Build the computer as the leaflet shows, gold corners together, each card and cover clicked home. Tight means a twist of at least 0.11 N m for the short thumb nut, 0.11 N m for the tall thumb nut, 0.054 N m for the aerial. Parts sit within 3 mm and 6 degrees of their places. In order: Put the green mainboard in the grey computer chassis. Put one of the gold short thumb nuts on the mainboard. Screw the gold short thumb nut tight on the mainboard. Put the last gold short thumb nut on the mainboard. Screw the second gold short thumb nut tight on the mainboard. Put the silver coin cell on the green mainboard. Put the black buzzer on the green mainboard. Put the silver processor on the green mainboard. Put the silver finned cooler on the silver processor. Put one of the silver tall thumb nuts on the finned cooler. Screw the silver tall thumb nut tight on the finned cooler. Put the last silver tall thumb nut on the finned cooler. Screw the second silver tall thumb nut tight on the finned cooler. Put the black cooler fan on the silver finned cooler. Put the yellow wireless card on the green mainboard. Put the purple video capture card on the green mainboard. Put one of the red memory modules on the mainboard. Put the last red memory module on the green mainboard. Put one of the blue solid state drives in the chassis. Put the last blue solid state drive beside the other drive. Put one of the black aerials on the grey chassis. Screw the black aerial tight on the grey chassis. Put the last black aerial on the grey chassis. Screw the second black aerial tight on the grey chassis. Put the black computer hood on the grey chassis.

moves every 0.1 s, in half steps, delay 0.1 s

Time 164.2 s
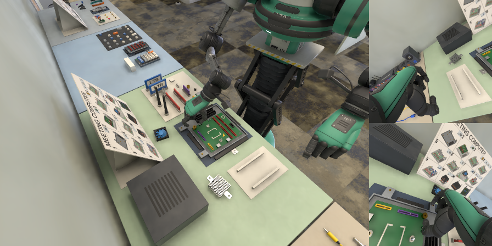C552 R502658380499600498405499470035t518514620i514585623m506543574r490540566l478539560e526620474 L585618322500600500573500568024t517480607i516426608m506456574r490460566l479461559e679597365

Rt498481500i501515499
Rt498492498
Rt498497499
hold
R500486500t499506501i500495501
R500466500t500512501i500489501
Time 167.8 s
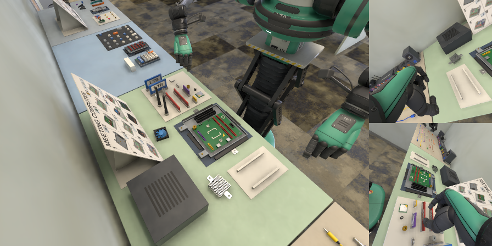C552 R496630444499600499520499402015t515525624i515568625m506544574r490540566l479539560e519584545 L585618322500600500573500568024t517480607i516426608m506456574r490460566l479461559e679598365

R497550532503488501500
R497568528
R499582518
R500588509
R499580503
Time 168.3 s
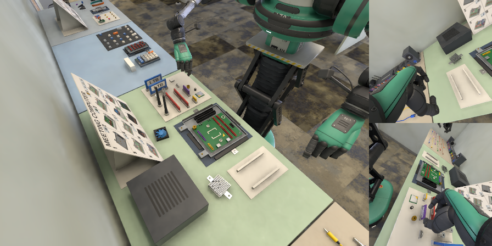C552 R495645451499600500531500405015t515525624i515568625m506544574r490540566l479539560e524588547 L585618322500600500573500568024t517480607i516426608m506456574r490460566l479461559e679597365

R500566500
R502542499
R502518499
R501504502
hold
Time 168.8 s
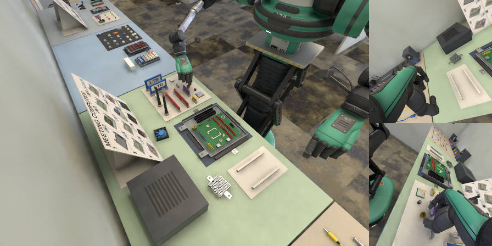C552 R495659451499600500531500405015t515525624i515568625m506544574r490540566l479539560e525592545 L585618322500600500573500568024t517480607i516426608m506456574r490460566l479461559e679597365

hold
hold
R502516499500498500500
R502530499
R502536499497498499500
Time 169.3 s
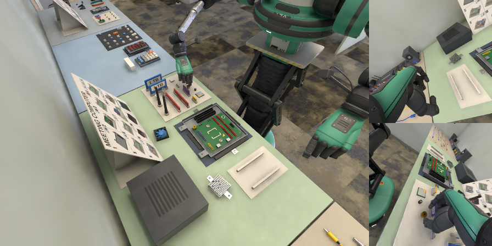C552 R496662452499600500531500405015t515525624i515568625m506544574r490540566l479539560e525593545 L585618322500600500573500568024t517480607i516426608m506456574r490460566l479461559e679597365

R500530500
R500518500500500500500
hold
hold
hold
Rt500505500i500496500
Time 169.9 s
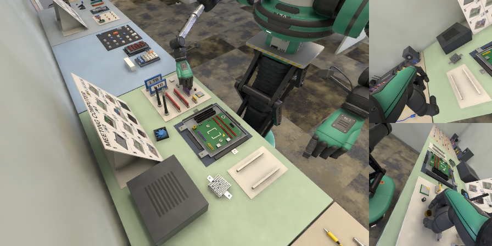C552 R496667451499600499532500405015t515525624i515568625m506544574r490540566l479539560e526596543 L585618322500600500573500568024t517480607i516426608m506456574r490460566l479461559e679597365

hold
Ri500496500
Rt500504500i500496500
Rt500504500i500496500
Ri500495500
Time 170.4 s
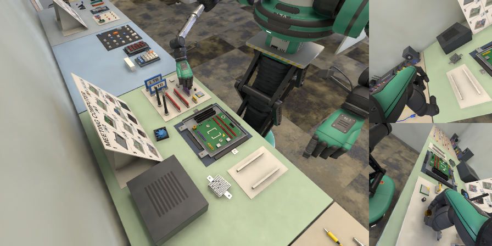C552 R496667452499600499532500405007t515531624i515563625m506543574r490540566l479539560e526596543 L585618322500600500573500568024t517480607i516426608m506456574r490460566l479461559e679597365

Rt500501500i500498500
Rt501505498i501495498m500500499r500500499l500500499
Rt501510497i501491497m500500497r500500497l501500497
hold
R500500500t501510497i501491497m500500497r500500497l501500497
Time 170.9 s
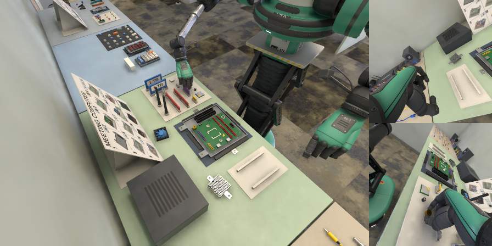C552 R496667452499600499532500405005t515532624i515561625m506544572r490540564l479539558e526596543 L585618322500600500573500568024t517480607i516426608m506456574r490460566l479461559e679597365

Rm500500497r500500497l500500497
Rm500500497
Rm500500497r500500497l500500498
Rm500500497l500501498
R500486500m500500497r500501497l500501498
R502464499
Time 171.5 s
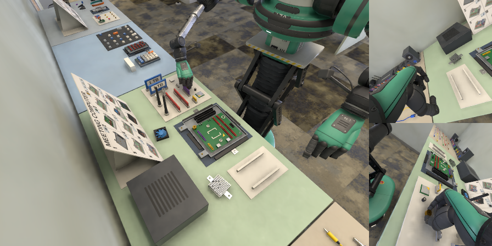C552 R496667452499600499532500405004t514533624i516561625m506544567r490540559l479539554e526596543 L585618322500600500573500568024t517480607i516426608m506456574r490460566l479461559e679597365

R512450483500496500500m500500497l500501498e483476506
R531450457500490500500r499501499
R548464432500484500500
R558478416500480500500m500501499r499501499l500501499
R564488409497480499500
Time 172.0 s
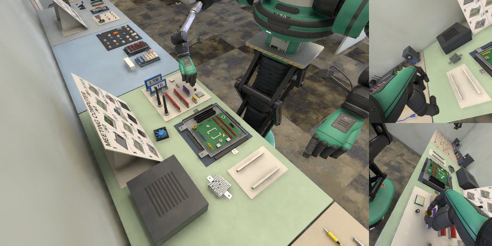C552 R501657444499600500538500407004t514533624i516561625m506544564r490542557l478541551e521594541 L585618323500600500573500568024t517480607i516426608m506456574r490460566l479461559e679598365

R566492408497480499500
R566494408498478501500
R566492408498478501500
R566492408499480498500
R566492408499480498500
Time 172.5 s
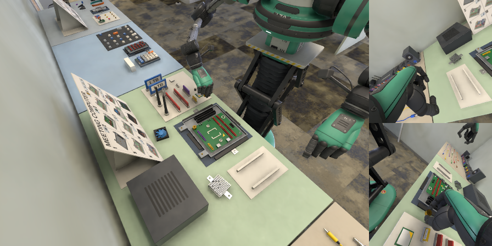C552 R518655420499600499555500416005t514533624i516561625m506545563r490542556l478542551e517609521 L585618322500600500573500568024t517480607i516426608m506456574r490460566l479461559e679598365

R566492408498478501500
R567492410498478501500
R567492410498480501500
R567492410497480499500e522516393
R565492411499478498500
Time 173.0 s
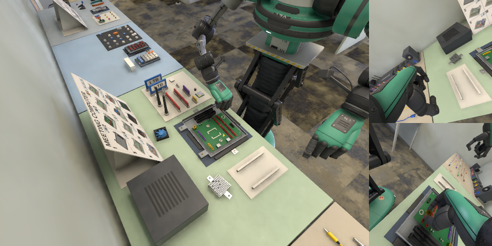C552 R536653396499600499570500429005t514533624i516561625m506545563r490542556l478542551e518618494 L585618322500600500573500568024t517480607i516426608m506456574r490460566l479461559e679598365

R563492412500480500500
R555500424498482501500
R542514443498486501500
R526526466497492499500
R512534483
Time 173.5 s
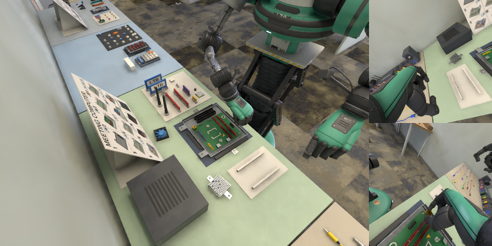C552 R551653375500600499581500442005t514533624i516561625m506545563r490542556l478542551e524618469 L585618322500600500573500568024t517480607i516426608m506456574r490460566l479461559e679597365

R503530497
R500516500
hold
Rt502509498r500501500
hold
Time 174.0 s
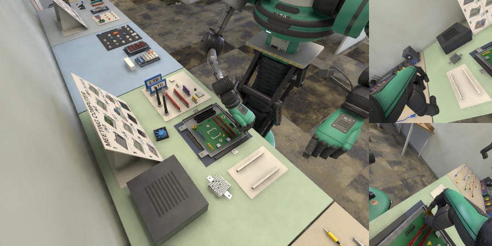C552 R552659373500600498582499443005t514533624i516561625m506545563r490542556l478542551e526618468 L585618322500600500573500568024t517480607i516426608m506456574r490460566l479461559e679598365

hold
R498502501
R498506501502500499500
R498508501
R498508501502500499500
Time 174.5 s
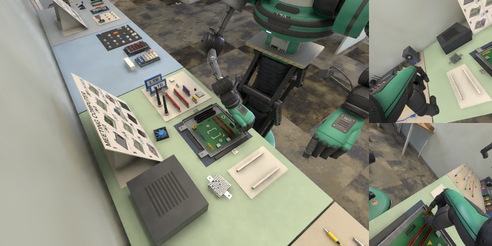C552 R552660373500600498582499443005t515533624i516561625m506545563r490543556l478542550e526618468 L585618322500600500573500568024t517480607i516426608m506456574r490460566l479461559e679598365

R498510501502500499500
R498510501
R500510500
R501510502
R501510502
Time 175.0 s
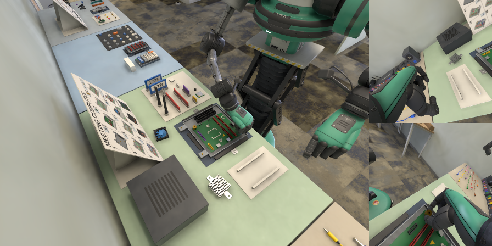C552 R552662373501600500582499443005t515533624i516561625m506545563r490543556l478542550e527619468 L585618322500600500573500568024t517480607i516426608m506456574r490460566l479461559e679598365

R500510500
R500510500
R500510500
R500498500
hold
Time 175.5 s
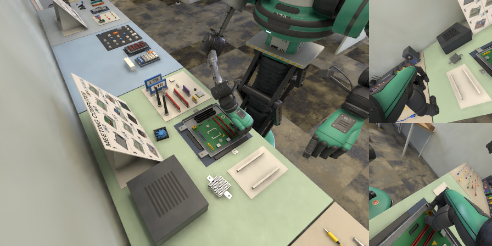C552 R552664373501600499582499443004t515533624i516560625m506545563r490543556l478542550e527619468 L585618322500600500573500568024t517480607i516426608m506456574r490460566l479461559e679597365

R500500500
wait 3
Rt501510497i502490497
Rt500501499i500500499m500500502r500500501l500500501
Rt500495500i500505500r500499502l500499502
Rt497496500i502504500m500500503r500499503
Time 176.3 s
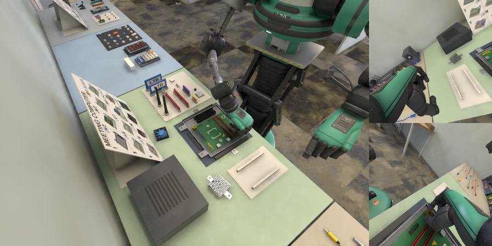C552 R552664373501600500582499443006t515532624i516561624m507545564r490543557l478542551e527619468 L585618322500600500573500568024t517480607i516426608m506456574r490460566l479461559e679598365

Rt492499500i507501500l501499502
Rt489503500i511497500m500500502r500500502
Rt489506500i511494500m500500502r500500502l501500501
Rt494507500i505494500l500500501
Rt500508500i499492499m500500502l500500501
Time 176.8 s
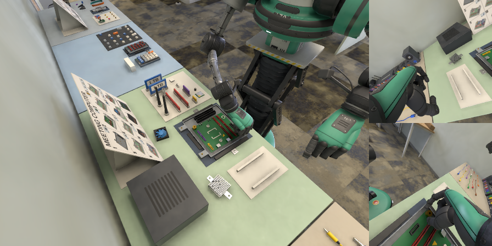C552 R552664373501600500582499443004t505533625i528560625m506545567r490542560l478541554e527619468 L585618322500600500573500568024t517480607i516426608m506456574r490460566l479461559e679598365

Rt505511498i494489497r500500501
Rt507512498i495489497
Rt508508498i496494498
Rl500500501
Rt509508498i496494497r500500501
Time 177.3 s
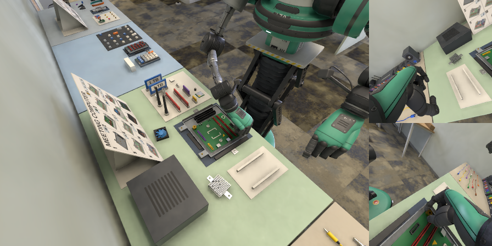C552 R552664373501600500582499443000t507535625i525555625m506545569r490542561l478541554e527619468 L585618323500600500573500568024t517480607i516426608m506456574r490460566l479461559e679598365

Rt509509497i496494497
Rt509510496i496493496m500500501
Rt508511496i496493496
Ri496492496
Rt506512496i497491497
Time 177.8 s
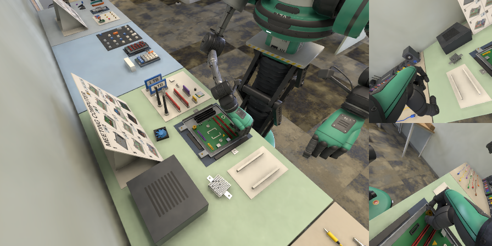C552 R552664373501600500582499443003t514533625i519558624m506545570r490542562l478541555e527619468 L585618322500600500573500568024t517480607i516426608m506456574r490460566l479461559e679598365

hold
Rt500498499i499503500
Rt499495500i499506500
Rt497495500i500505500l501500500
Rt493498500i505503500
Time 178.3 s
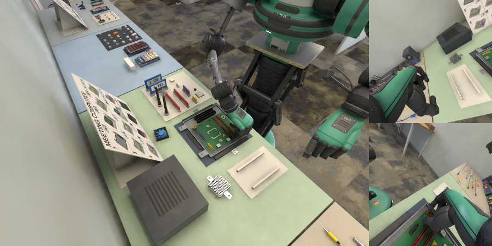C552 R552664373501600499582499443009t517530624i515563625m507545570r490542562l478541555e527619468 L585618322500600500573500568024t517480607i516426608m506456574r490460566l479461559e679598365

Rt488502500i510498500
Rt487506500i512495500
Rt491507500i508493500
Rt497508499i501492499
Rt503510499i496490498
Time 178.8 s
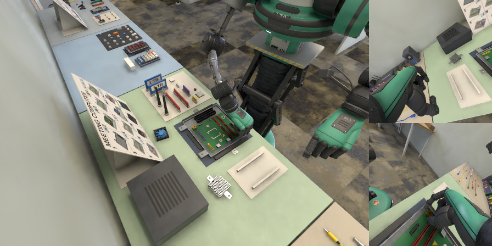C552 R552664373501600500582499443003t505534625i528559625m506545570r490542562l479541555e527619468 L585618323500600500573500568024t517480607i516426608m506456574r490460566l479461559e679598365

Rt506512498i494489497
Rt508509498i496494498
hold
Rt508508498i497495498
Rt508509497i496494497
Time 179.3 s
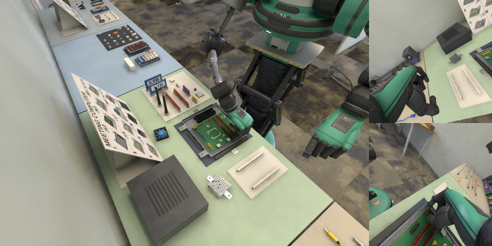C552 R552664373501600500582499443000t507535625i524555624m506545570r490542562l479541555e527619468 L585618323500600500573500568024t517480607i516426608m506456574r490460566l479461559e679598365

Rt509509497i496494497
Rt509510496i496493496
Rt508511496i496492497
Rt507512496
hold
